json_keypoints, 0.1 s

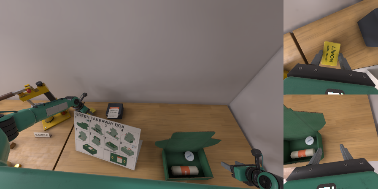R 304 -433 1053, 49 4 -87, 10 -99 1, 62. L 641 477 923, 26 -16 -95, -52 -85 0, 54. Base. Camera 133 7 1731, 67 5 -74, 7 -100 0
{"right": {"points": [244.5, -438.2, 1157.2, 299.4, -392.6, 1052.4, 307.9, -474.3, 1053.4]}, "left": {"points": [609.9, 495.9, 1037.7, 622.0, 444.9, 923.5, 660.7, 508.5, 923.5]}, "base": [0.0, 0.0, 0.000]}

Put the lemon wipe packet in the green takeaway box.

{"right": {"points": [244.0, -437.8, 1157.6, 299.0, -393.2, 1052.8, 307.2, -472.9, 1053.8]}, "left": {"points": [608.9, 487.1, 1077.9, 622.0, 437.6, 963.8, 658.7, 498.0, 963.7]}, "base": [0.1, 0.1, 0.000]}
